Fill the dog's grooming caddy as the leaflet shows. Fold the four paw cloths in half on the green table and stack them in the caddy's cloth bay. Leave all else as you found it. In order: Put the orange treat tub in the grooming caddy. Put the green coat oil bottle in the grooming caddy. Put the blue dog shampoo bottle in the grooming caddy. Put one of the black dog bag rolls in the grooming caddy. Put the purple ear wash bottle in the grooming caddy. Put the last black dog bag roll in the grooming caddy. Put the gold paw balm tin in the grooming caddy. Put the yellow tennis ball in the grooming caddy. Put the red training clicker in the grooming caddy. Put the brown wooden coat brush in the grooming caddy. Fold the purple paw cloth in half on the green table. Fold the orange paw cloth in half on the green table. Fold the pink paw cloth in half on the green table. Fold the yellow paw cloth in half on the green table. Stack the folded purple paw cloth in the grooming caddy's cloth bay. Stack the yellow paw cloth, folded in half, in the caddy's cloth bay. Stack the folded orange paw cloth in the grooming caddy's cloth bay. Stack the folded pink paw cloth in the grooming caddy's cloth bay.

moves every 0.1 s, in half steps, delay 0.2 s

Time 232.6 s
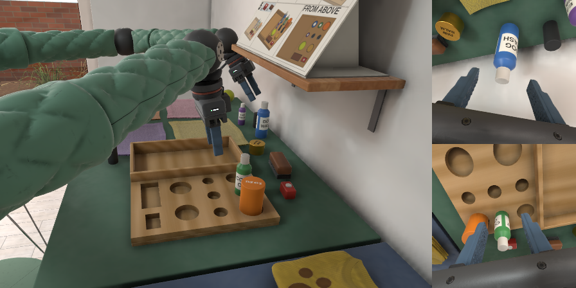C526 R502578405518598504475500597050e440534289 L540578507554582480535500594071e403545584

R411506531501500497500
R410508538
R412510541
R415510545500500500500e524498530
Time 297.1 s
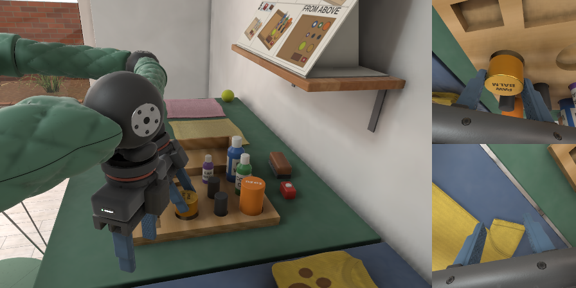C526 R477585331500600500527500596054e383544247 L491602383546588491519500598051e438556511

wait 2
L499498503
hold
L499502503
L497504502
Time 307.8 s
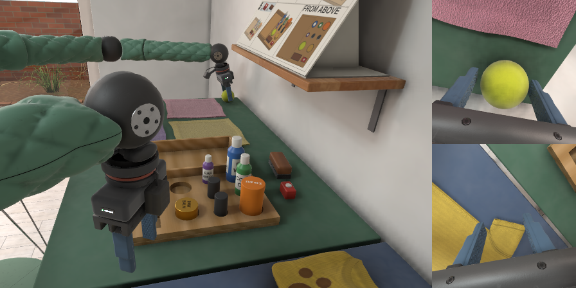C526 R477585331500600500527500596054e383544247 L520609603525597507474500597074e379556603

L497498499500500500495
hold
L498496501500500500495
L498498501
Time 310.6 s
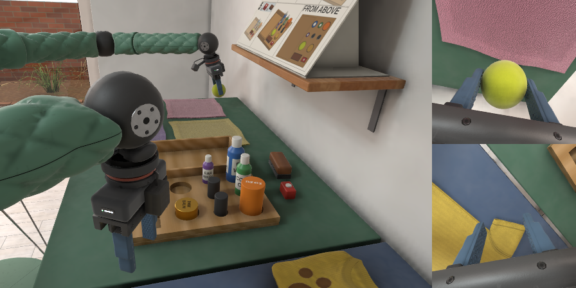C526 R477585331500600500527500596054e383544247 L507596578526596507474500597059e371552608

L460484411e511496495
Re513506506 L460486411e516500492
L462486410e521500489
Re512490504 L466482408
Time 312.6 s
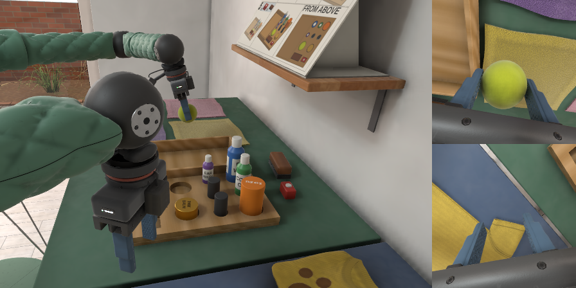C526 R477585331500600500527500596054e383545247 L481589480525597504485500599059e402548585

L486500403500506500500
L491496404
L495496402499504498500e555496423
L497496402500504500500
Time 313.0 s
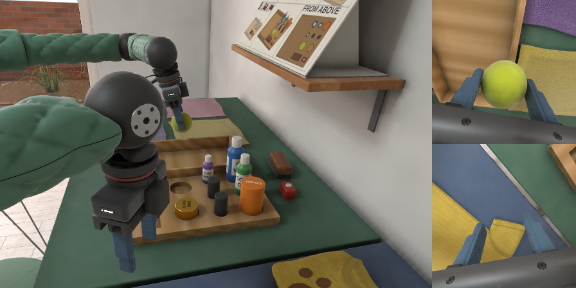C526 R477585331500600500527500596054e383544247 L478589457525597503489500599059e415549568

L500496403500504500500
L507496406
L511498405
L515498408e542502409
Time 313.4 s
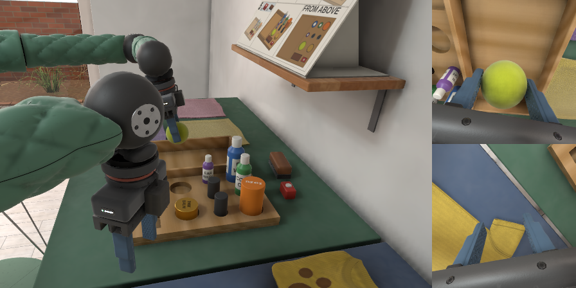C526 R477585330500600500527500596054e383544247 L478589439525597503491500600059e423547556

L517498407499502498500e540496406
L519500410
L514518429
L511530453
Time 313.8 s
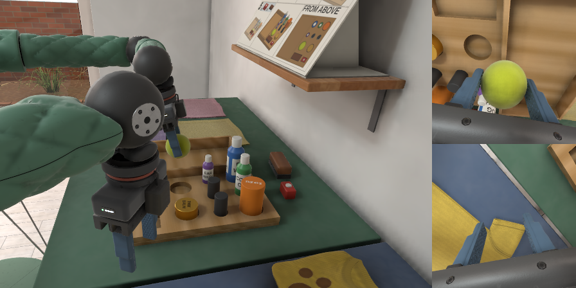C526 R477585331500600500527500596054e383544247 L481589418525597502492500600059e431546538

L506542480
L501540494
L499532503
L499524503
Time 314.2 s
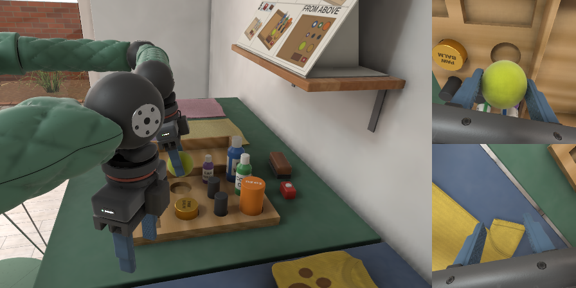C526 R477585331500600500527500596054e384545247 L484596407526597502492500600059e435552527

L498516501
L497510502
L497502502
hold
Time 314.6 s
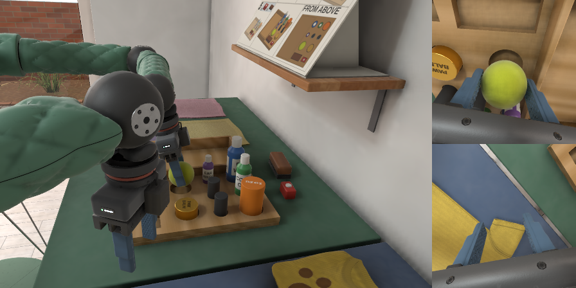C526 R477585331500600500527500596054e383545247 L484601407526597502492500600059e435554527

hold
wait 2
L497498499
L496502500
L497508502
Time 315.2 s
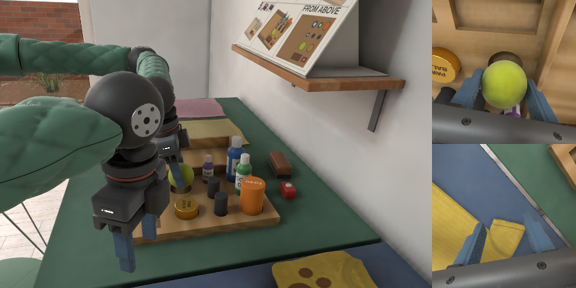C526 R477585331500600500527500596054e383545247 L484602407526597502492500600059e435554527

L498508501
L498508501
L498506501
L498508501
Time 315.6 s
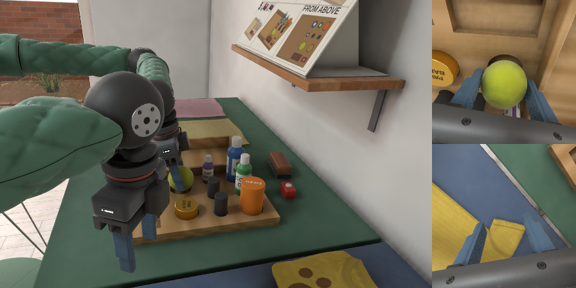C526 R477585331500600500527500596054e383545247 L484605407526597502492500600059e434556527

L498506501
L497508502
L497508502
L497508502
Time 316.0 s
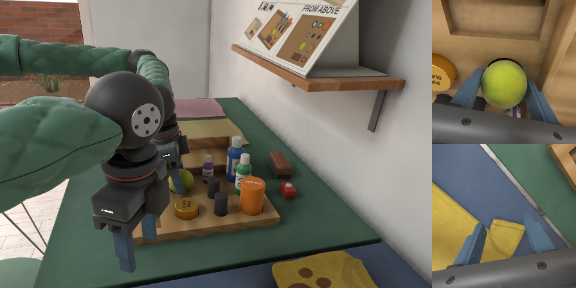C526 R477585331500600500527500596054e383545247 L484607407526597502492500600059e434557527

L498496501
hold
hold
hold
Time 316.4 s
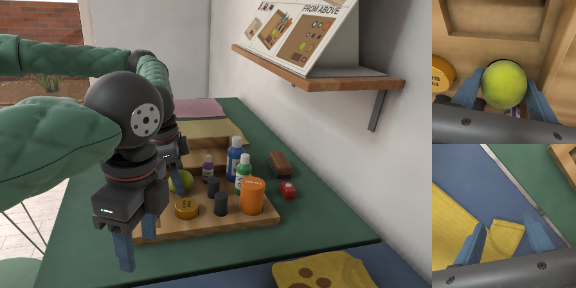C526 R477585331500600500527500596054e383545247 L484607407526597502492500600059e434557527

hold
hold
L496496500500500500511
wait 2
L498498501
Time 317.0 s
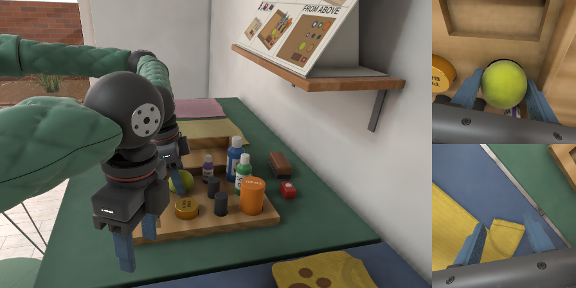C526 R477585331500600500527500596054e383545247 L484607407526597502492500600061e434557527

hold
hold
L498496501
hold
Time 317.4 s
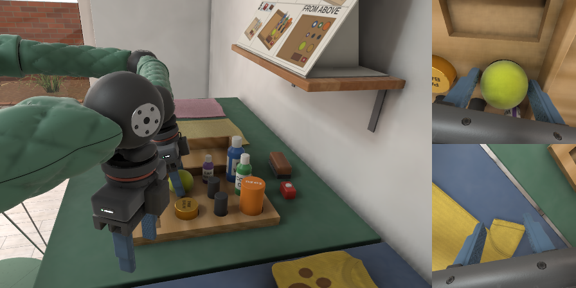C526 R477585331500600500527500596054e383545247 L484607407526597502492500600070e434558527

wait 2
L497492502
L496484500
L493472500
L492460498
L489446498
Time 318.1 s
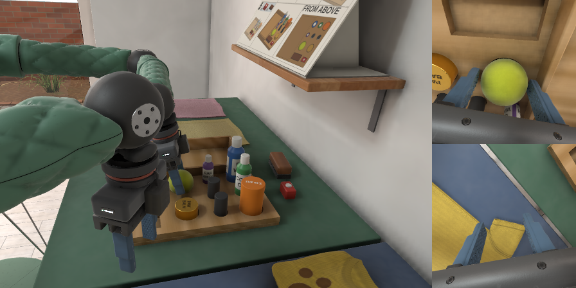C526 R477585331500600500527500596054e383545247 L484604407526597502492500600070e434556527

L486436500
L477438517499506503500e498474511
L469448536502514506500e491476531
Re509504504 L462462555503522508500e483486548
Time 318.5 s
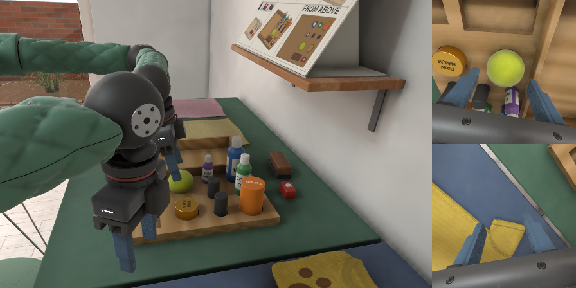C526 R477585330500600500527500596054e383544247 L481593408525597501494500600070e434551529

L455474567501526509500e477498562
L454478569501526509500
L454486569502528511500
L455482571502528511500
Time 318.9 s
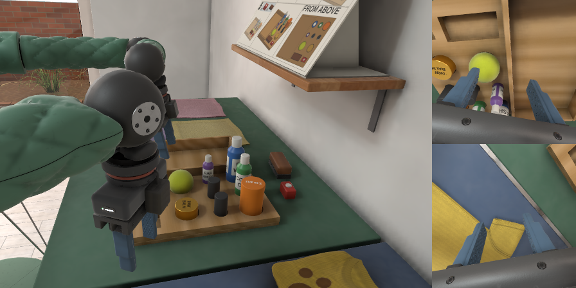C526 R477584331501600500527500596054e384545247 L474587419521598499509499600070e431548539

L455482571503528508500
L453486575503528508500
L454486577503528508497
L455486578503528508500
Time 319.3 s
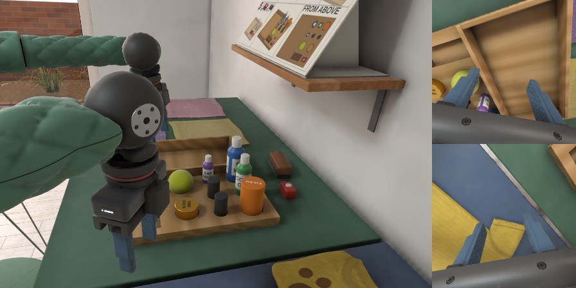C526 R477585331500600500527500596054e383545247 L465585433514599497529499596070e424548553

L454488581503528508495e455498567
L454490581503528508500
L453490582503528505497
L453494582502528503500
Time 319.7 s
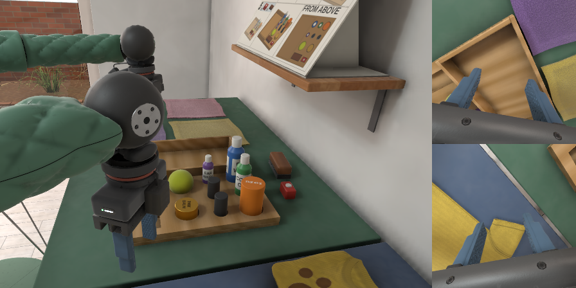C526 R477585331500600500527500596054e383544247 L456582450509600496548499588065e415548569

L455492585502528503497
L454494588504528502500
L455494585504528502497
L454494588504530502500
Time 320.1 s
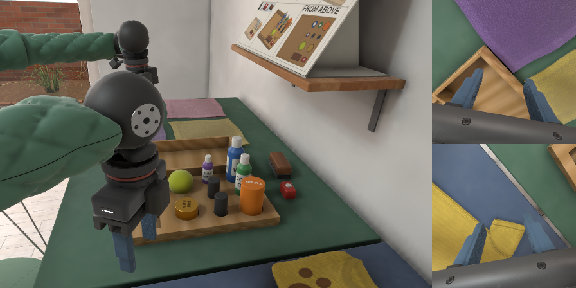C526 R477585331500600500527500596054e383544247 L447581468506600496565499576059e403549584

L453494587502528503497
L454496588502528503500e420502560
L454496588502528503497e420500553
L455494585504528502500e419504551
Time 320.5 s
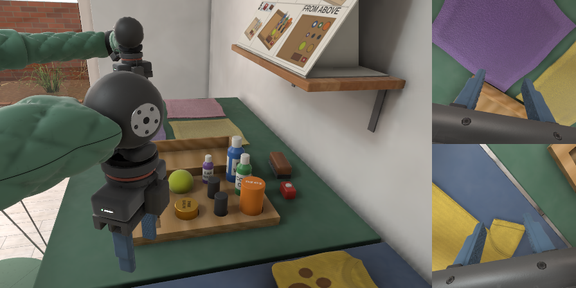C526 R477585331500600500527500596054e383544247 L437581488503600497581499559053e382549601

L455494585504528502497e415500549
L454496588504530502500
L455494585502528503500
L462496574501524502500
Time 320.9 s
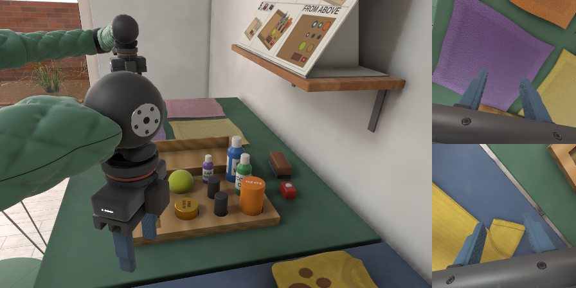C526 R477585331500600500527500596054e383544247 L428580506502600499592499540047e363549613

L469496560501518502500
L480496539503512501500
L486496523503508501497
L493498511
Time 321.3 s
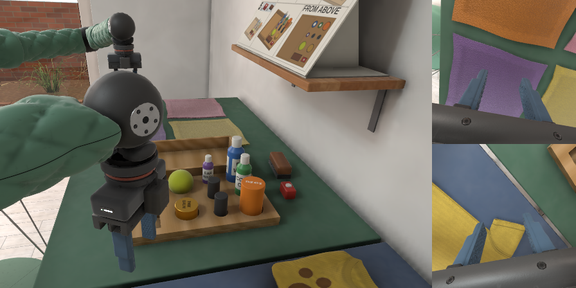C526 R477585331500600500527500596054e383545247 L422579519500600500596500527047e349549619

L496498505
hold
hold
hold
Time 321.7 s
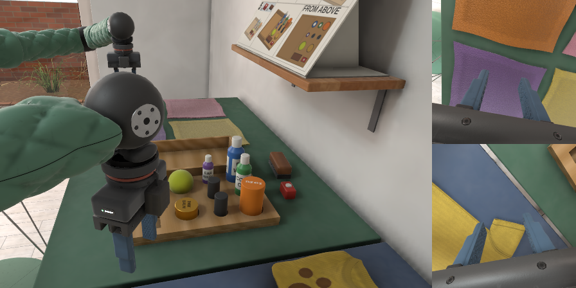C526 R477585331500600500526500596054e383545247 L422579520500600501597500525044e348549619

hold
R501498502500502500500
R506498506500506500500
R514500510501510502500
R523502514504514502500
R532506517505522504500
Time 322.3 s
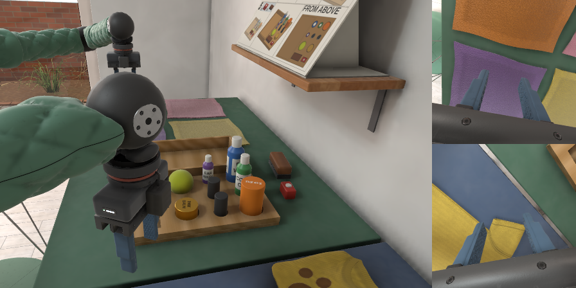C526 R478585331500600500529500596054e385544248 L421579520500600501597500525044e348549619

R539506520505526504503
R543506523505526504500
R546508523505528504500
R543508523505528504500
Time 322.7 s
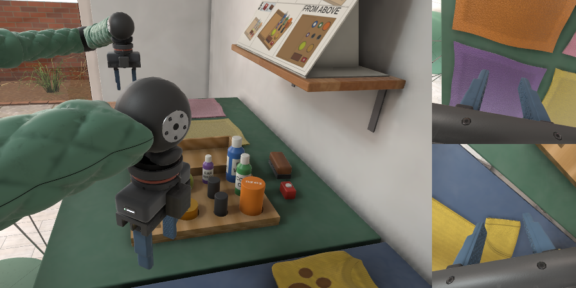C526 R486587335497600504544498590057e393544251 L422579520500600501597500525044e348549619

R544506524505528504500
R543506523504528502500
R544508524504528502500
R543508523507528503500e544494529
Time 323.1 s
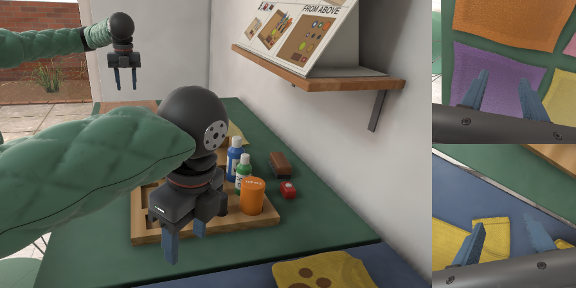C526 R494589338495600508559497580057e399543254 L422579520500600501597500525044e348549619

R546506523507528503500
R544504522505528504500
R544506524505526504500
R543508523505526504500
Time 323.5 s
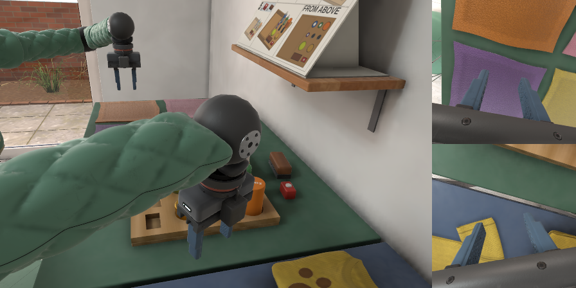C526 R504591343494599513575496566057e407543259 L422579520500600501597500525044e348549619

R544508524505528504500
R546508523505528504500
R547506525504528502500
R548508527506528501500
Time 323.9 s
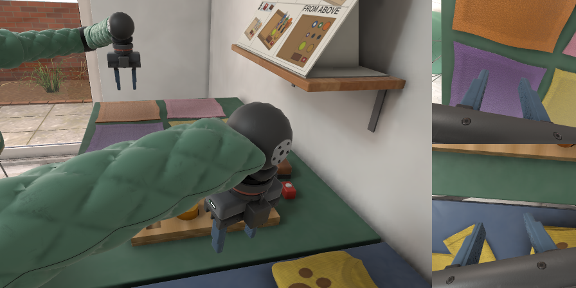C526 R516594348494598518588497548057e417543265 L422579520500600501597500525044e348549619

R551508529507528503500e546500539
R556512533505528504500e551496546
R562512539505528504500e558502554 Le504502500
R568516547505526504500e563512562
